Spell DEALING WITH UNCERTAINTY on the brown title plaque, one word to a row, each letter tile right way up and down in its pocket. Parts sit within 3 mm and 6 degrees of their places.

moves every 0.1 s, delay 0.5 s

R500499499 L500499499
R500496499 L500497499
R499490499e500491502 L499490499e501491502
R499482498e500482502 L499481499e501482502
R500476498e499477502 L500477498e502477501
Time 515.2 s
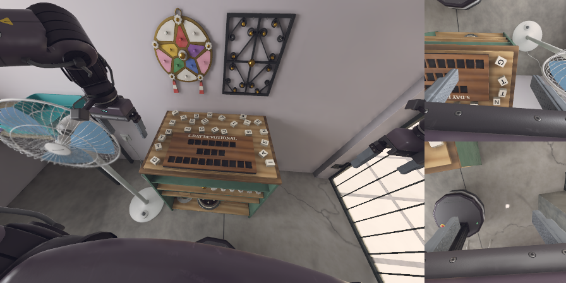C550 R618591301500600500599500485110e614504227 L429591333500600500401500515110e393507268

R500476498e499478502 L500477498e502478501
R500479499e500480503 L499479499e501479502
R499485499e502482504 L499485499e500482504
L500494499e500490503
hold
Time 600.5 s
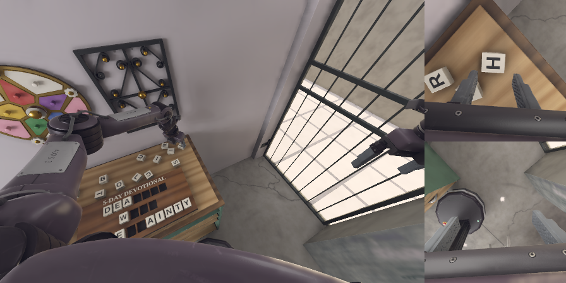C550 R618591301500600500599500485110e614504226 L452668384508598518593500462052e417567311

hold
L499500499
hold
hold
hold
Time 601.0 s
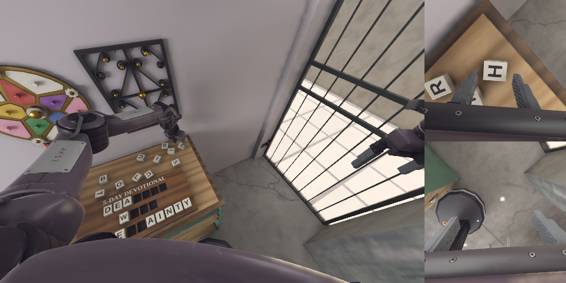C550 R618591301500600500599500485110e614504226 L453669387508598520593500463052e419568312

L500508500500499500500
L501516501
L501516500
L500510501500499500477
hold
L499500499500500500500
hold
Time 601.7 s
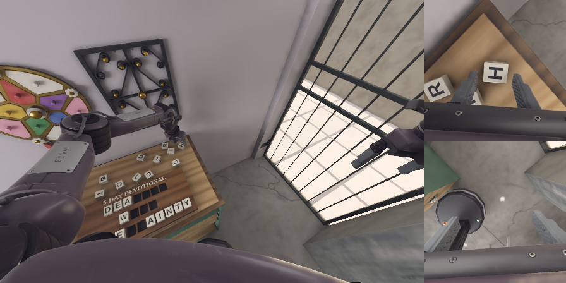C550 R618591301500600500599500485110e614504227 L453672387507598520593500464052e420569312

hold
hold
L500497498
L500487498
L498477496500501500500
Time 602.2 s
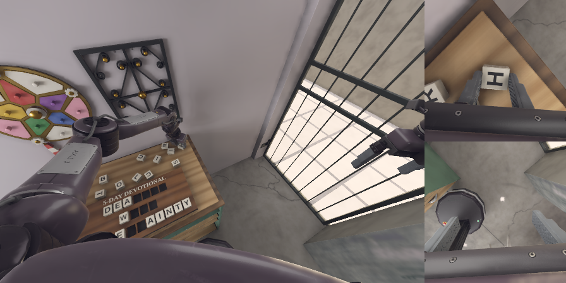C550 R618591301500600500599500485110e614504226 L453676388507598519593500464039e424572312

L494474481500505500500
L491475464499509500500
L488480451499512500500
L486487445499513500500
L486492443499513500500
L487495442499514500500
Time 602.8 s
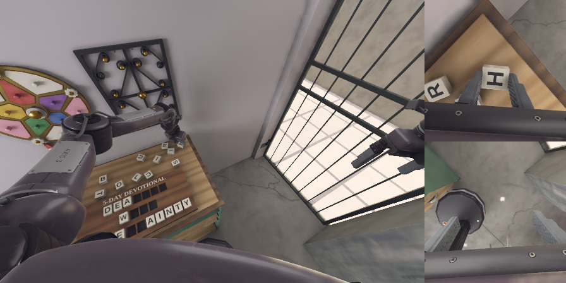C550 R618591301500600500599500485110e614504226 L453669386507598519593500463039e421569312

L487497442499514500500
L487498442499514500500
L486500442499513500500e473493464
L486502442500513499500e477494462
L487503442500513499500
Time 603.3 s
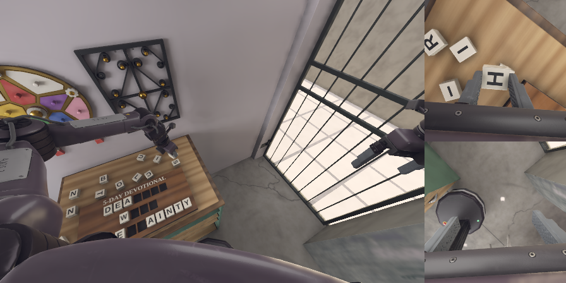C550 R618591301500600500599500485110e614504227 L446661359511598517582501442039e396561299

L487505442500513499500
L487507445500513500500
L488509450500512500500
L492509462500509499500
L494508475500506499500
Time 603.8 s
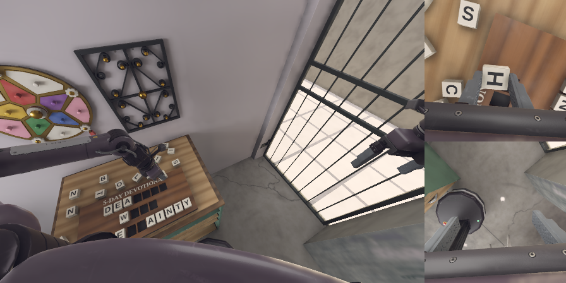C550 R618591301500600500599500485110e614504227 L439661327515598513564500423039e380558278

L497505487500504500500
L499502495
L500500499
hold
L500500500
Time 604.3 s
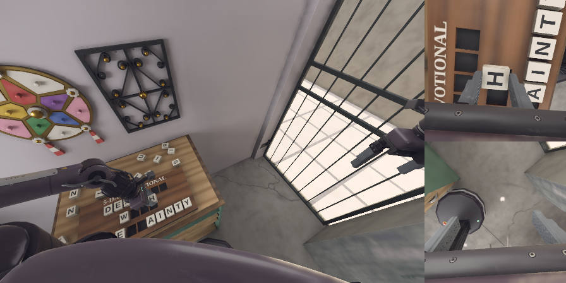C550 R618591302500600500599500485110e614504228 L434665302519598510547500412039e372556256

L500505500499499500500
L500510499499499501500
L500510499
L500508499
L499507499
L499506499
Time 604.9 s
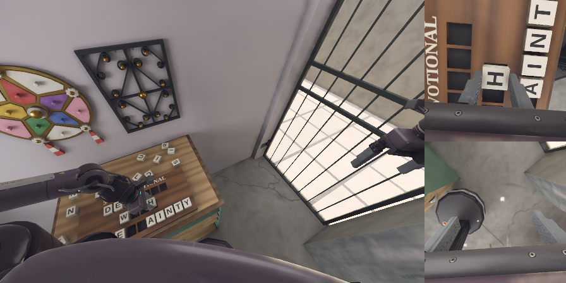C550 R618591301500600500599500485110e614504228 L433667300519598509545500410039e372555254

L500503499
hold
hold
L500501499500499500513
hold
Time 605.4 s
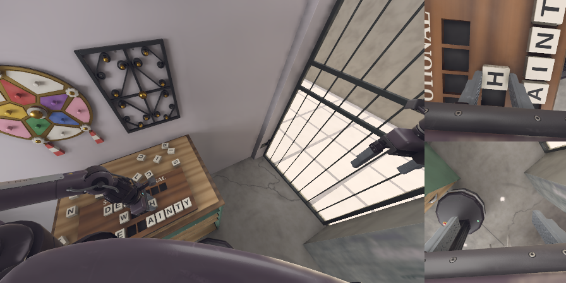C550 R618591301500600500599500485110e614504227 L433672300518598509545500411039e373557258

hold
hold
hold
L500499499
L500495499
L500487499
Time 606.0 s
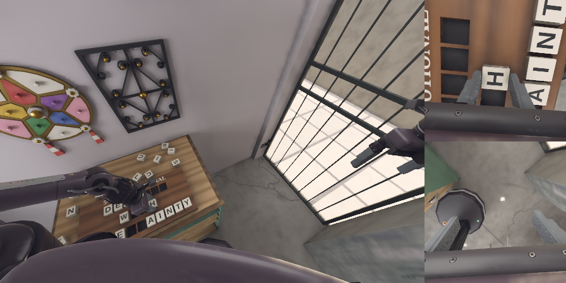C550 R618591302500600500599500485110e614504228 L433673300518598509546500411049e373557259

L499482508498491500500
L496482522494473500500
L493485536492459500500
L492489544491453500500
L491493547491450500500e511502537
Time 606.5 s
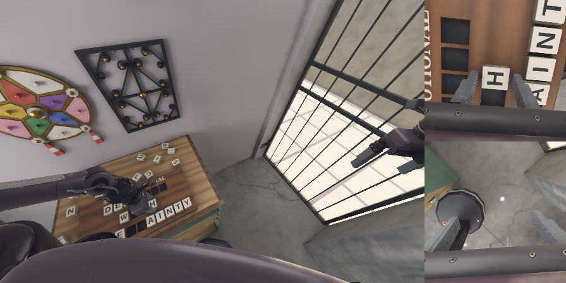C550 R618591301500600500599500485110e614504227 L433671300518598509546500411052e373557258

L491496547492449501500
L491498547493449502500
L492501546494449502500
L491502547495449502500
L491504547496449502500
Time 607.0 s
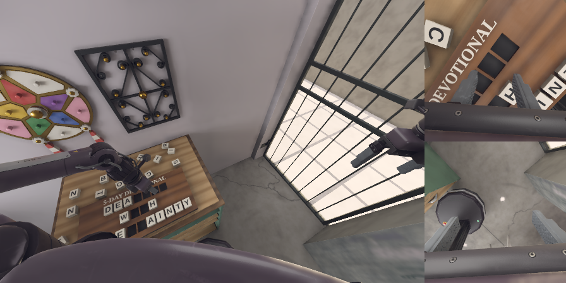C550 R618591302500600500599500485110e614504228 L430664317513599506590491457052e374557265

L492506546496450503500e529508536
L492508543497452503500e532509535
L493509536498459503500
L495510525499470502500
L496507513500482502500
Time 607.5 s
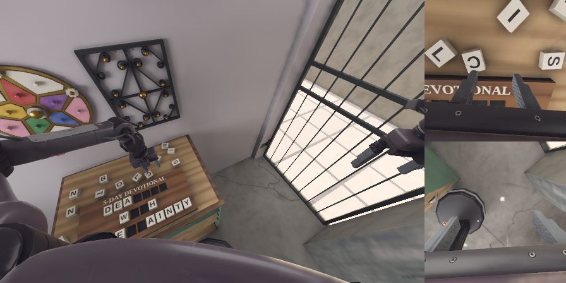C550 R618591301500600500599500485110e614504227 L425664343506600503585494552052e384560284

L498502504501492501500
L499499500
hold
hold
L500509499
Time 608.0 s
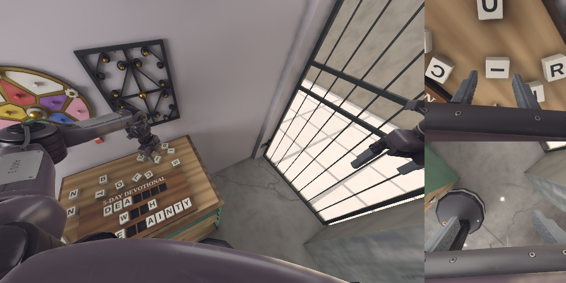C550 R618591301500600500599500485110e614504226 L421670362501600499528500596052e398566299

L500517498
L500516498
L499510499500500500477
L499505499
hold
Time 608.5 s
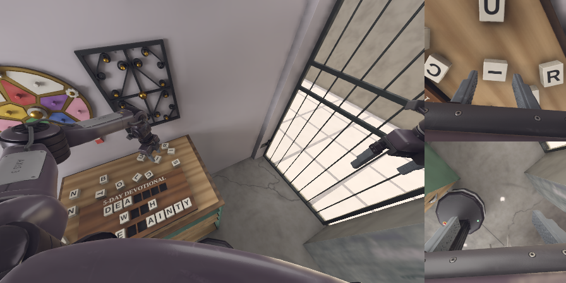C550 R618591301500600500599500485110e614504227 L421670364500600500524499597052e399566301

hold
hold
hold
L500497499
L500487498
